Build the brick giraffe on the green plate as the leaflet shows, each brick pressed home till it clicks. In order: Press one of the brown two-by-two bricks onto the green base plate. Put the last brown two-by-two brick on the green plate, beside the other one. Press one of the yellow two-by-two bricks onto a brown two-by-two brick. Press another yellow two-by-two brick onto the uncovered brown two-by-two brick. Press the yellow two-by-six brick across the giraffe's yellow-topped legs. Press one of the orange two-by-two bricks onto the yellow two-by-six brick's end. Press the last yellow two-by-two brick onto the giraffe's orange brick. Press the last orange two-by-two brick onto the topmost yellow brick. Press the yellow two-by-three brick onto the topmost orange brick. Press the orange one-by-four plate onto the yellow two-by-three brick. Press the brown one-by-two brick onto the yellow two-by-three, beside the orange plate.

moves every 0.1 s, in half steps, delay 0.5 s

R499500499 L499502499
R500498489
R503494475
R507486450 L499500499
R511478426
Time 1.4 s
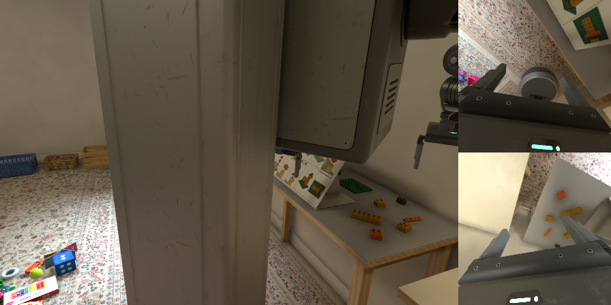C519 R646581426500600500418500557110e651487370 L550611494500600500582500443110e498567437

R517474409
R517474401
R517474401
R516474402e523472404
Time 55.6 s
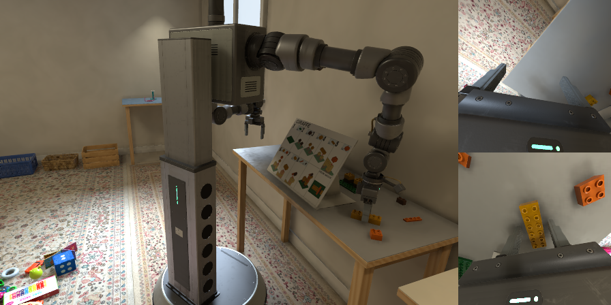C519 R624643470500600500447500415053e617515449 L539626676500600500575500434110e482582624

R500502500500500500460
R500502500500500500466
hold
hold
hold
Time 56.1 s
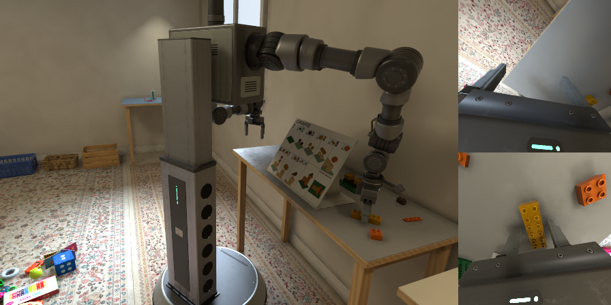C519 R624643470500600500447500415035e617515449 L539626676500600500575500434110e482582624

R501484501
R507464510500504500500
R528452531500512500500
R551452557500518500500
R565460574500522500500
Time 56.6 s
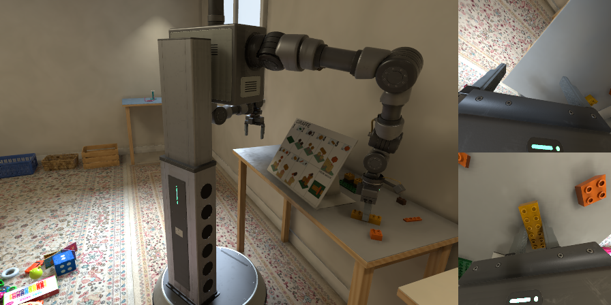C519 R624643470500600500447500415031e617515449 L539626676500600500575500434110e482582624

R574470582500526500500
R574476585499528501500
R567478589500528500500
R550482598500528500500
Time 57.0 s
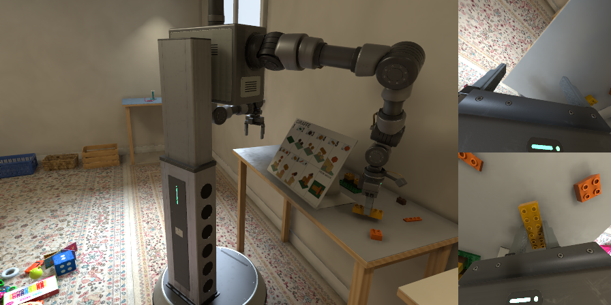C519 R630633476500600500441500419031e616512447 L539625675500600500575500434110e482582624

R528486605500530500500e534508574
R503492610499530499500
R486496613499528499500
R473502612500526500500
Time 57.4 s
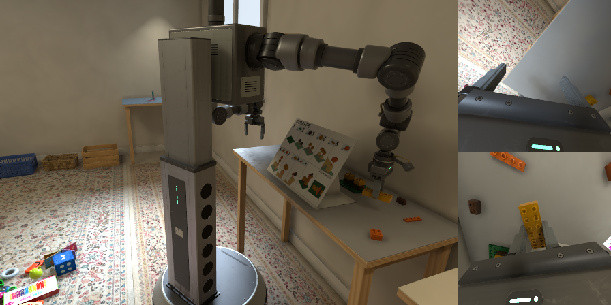C519 R644628492500600500428500431031e622515457 L539626676500600500575500434110e482582624

R470504606500526500500
R473510592500524500500
R479514575500520500500
R486518548501512501500
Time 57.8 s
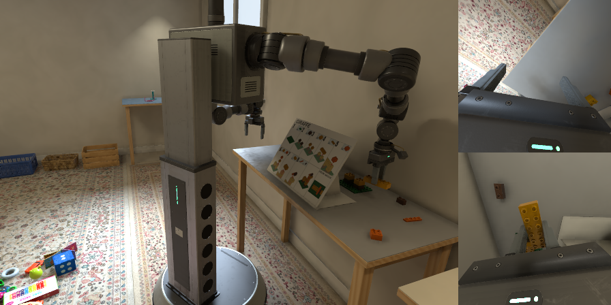C519 R648625514500600500415500448031e629518473 L539626676500600500575500434110e482582624

R493520524503506500500
R499516507
R499508501500500500500
hold
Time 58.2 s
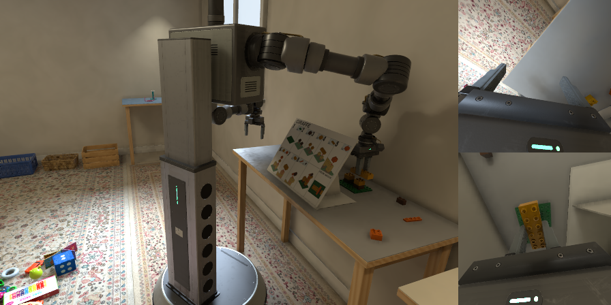C519 R643626535500600500406500465031e632522489 L539626676500600500575500434110e482582624

hold
hold
hold
hold
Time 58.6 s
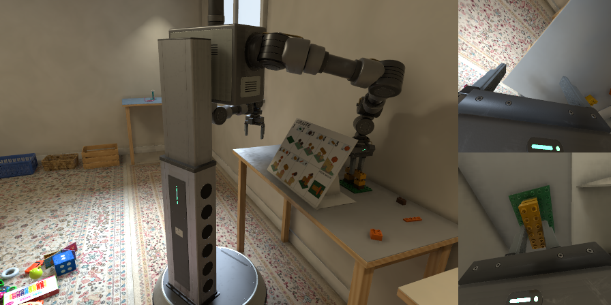C519 R642629540500600501405500469031e632525492 L539626676500600500575500434110e482582624

R500506500
R501508501
R500510500
R500508500
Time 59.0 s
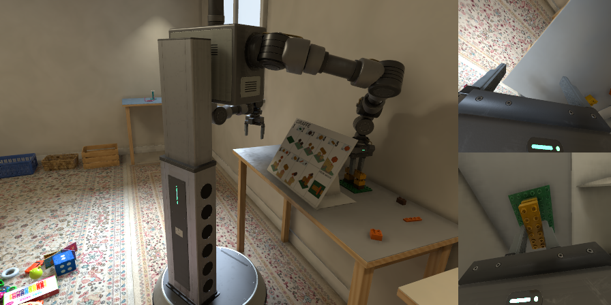C519 R642629540500600500405500468031e632525492 L539626676500600500575500434110e482582624

R500508500
R500508500
R499512501
R499518501
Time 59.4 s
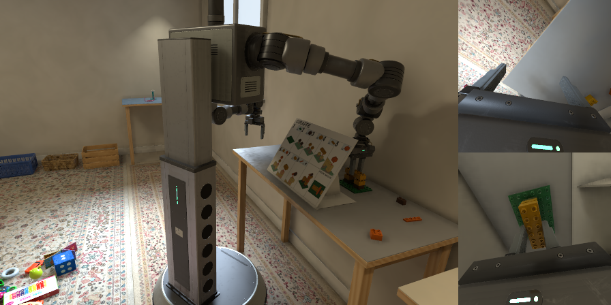C519 R642630541500600500405500468031e631525492 L539626676500600500575500434110e482582624

R500524500
R500528500
R500526500
hold
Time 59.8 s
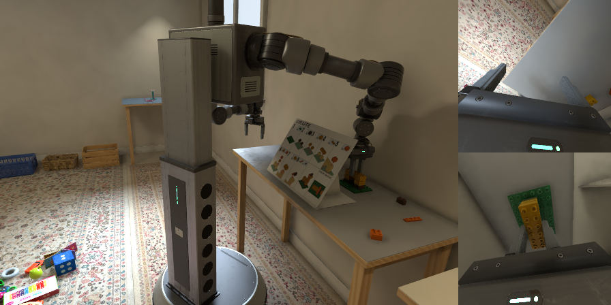C519 R642631540500600500405500468031e631526493 L539626676500600500575500434110e482582624

hold
R500514500
R500504500
hold
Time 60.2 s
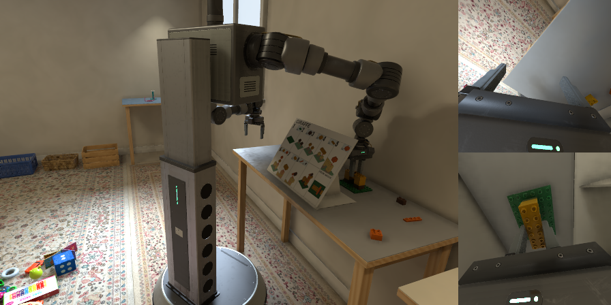C519 R642632540500600500405500468031e631526493 L539625675500600500575500434110e482582624

R499502499500500500522
R497502500
hold
hold
hold
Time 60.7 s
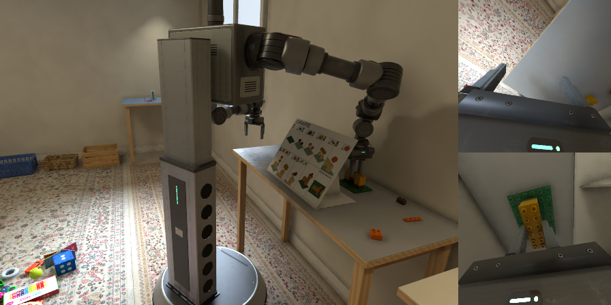C519 R642632541500600500405500469031e631526493 L539626676500600500575500434110e482582624

hold
hold
R499484499
R500466494
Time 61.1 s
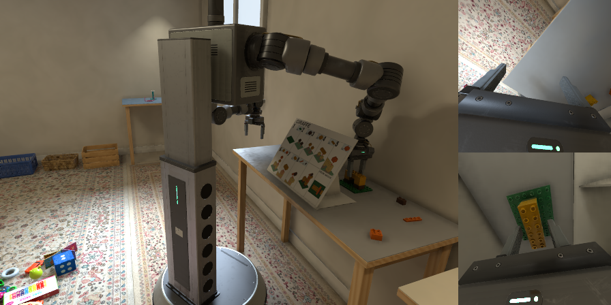C519 R642632541500600500405500469053e631526493 L539626676500600500576500434110e482582624

R500448475500504500500e503462463
R500442449500510500500e499454439
R501450422500514500500
R500464404500516500500
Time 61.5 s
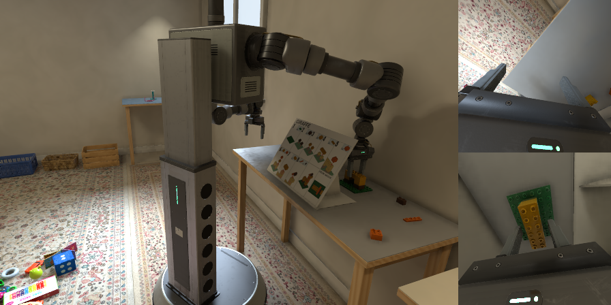C519 R641630541500600500405500468053e631526492 L539626676500600500575500434110e482582624

R500474395499518501500
R500480393499520501500
R499484394500520500500
R499484394500518500500
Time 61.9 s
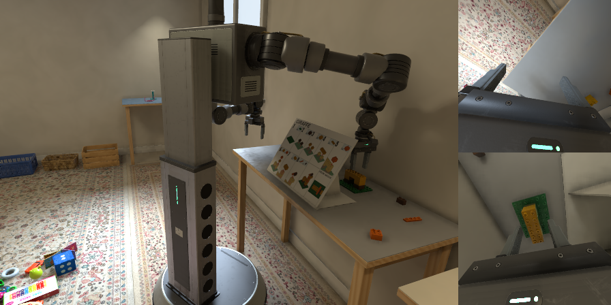C519 R642618528501600500403501476053e631518480 L539626676500600500575500434110e482581624

R493490394500518500500
R489500393500520500500
R480514395500520500500
R473524402500518500500
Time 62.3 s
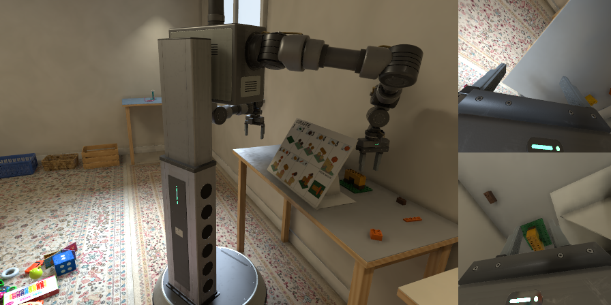C519 R641614508500600500401500488053e624512460 L539626676500600500575500434110e482581624

R466534404500518500500
R463540407500518500500e463486458
R462544405500518500500e466490463 Le501506501
R462544408500518500500e473488470
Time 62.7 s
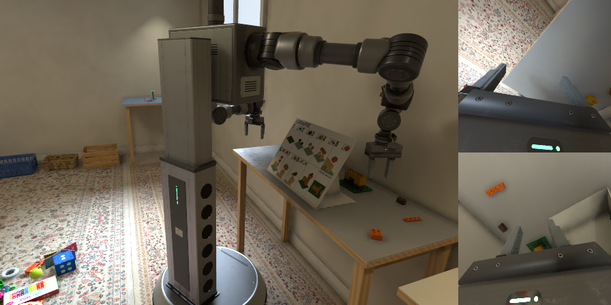C519 R639613486500600500400500502053e614507444 L539626675500600500575500434110e482581624

R463542410500518500500e480488477
R465544414500516500500e486494483
R469540426500514500500e494498494
R475536441500510500500e503500506
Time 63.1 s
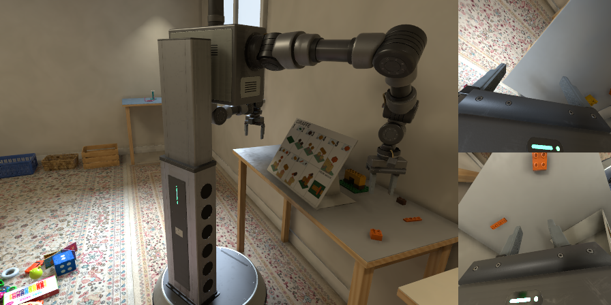C519 R630622463500600500402500517053e606504436 L539626676500600500575500434110e482582624

R484530465500506500500e511504508
R493524482e513506510
R497514494e508502506
hold
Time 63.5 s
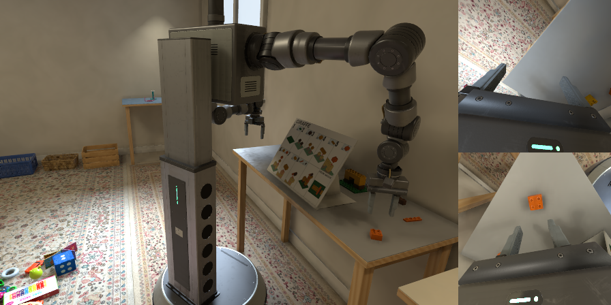C519 R624630447500600500404500527053e604503433 L539626675500600500575500434110e482581624

hold
R500502500
hold
hold
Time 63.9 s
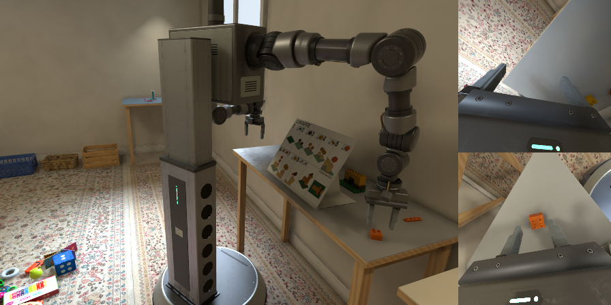C519 R621634442500600500405500530053e607504436 L539626676500600500575500434110e482581624

hold
R497514503500502500500
R496526504
R497534503
R500536503
R499530501
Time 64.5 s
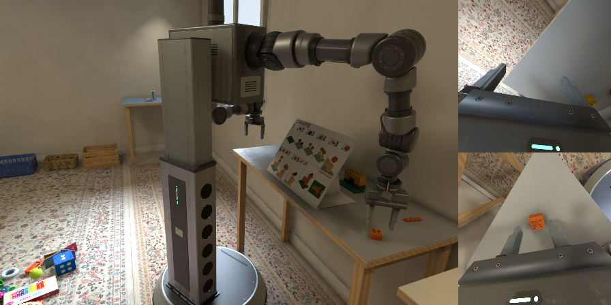C519 R621634442500600500405500530053e607504436 L539626676500600500575500434110e482581624

R500520500
hold
hold
R499502499
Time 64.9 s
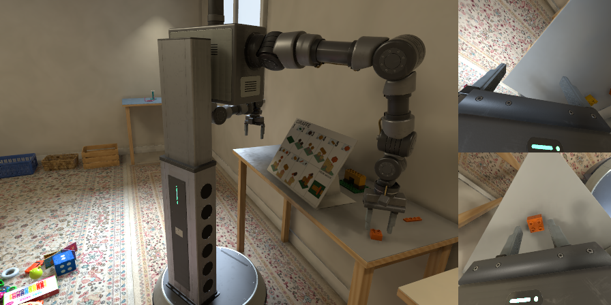C519 R621640443500600500405500531053e611509440 L539626676500600500575500434110e482581624

R500502500500500500460
R500502500500500500460
R500502500500500500460
R499502499500500500467
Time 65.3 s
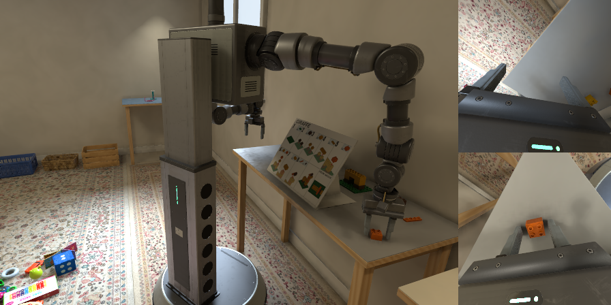C519 R621643443500600500405500531053e612511442 L539626676500600500575500434110e482581624

hold
R500502500
hold
hold
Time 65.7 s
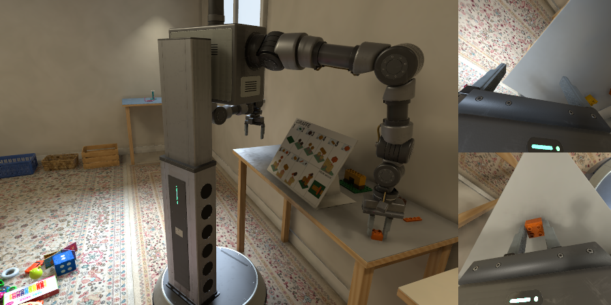C519 R621643443500600500405500531031e612511442 L539626676500600500575500434110e482581624

R500486503
R504470510
R514460531
R527460558e492472489 Le499500499
R540468579
R544478589
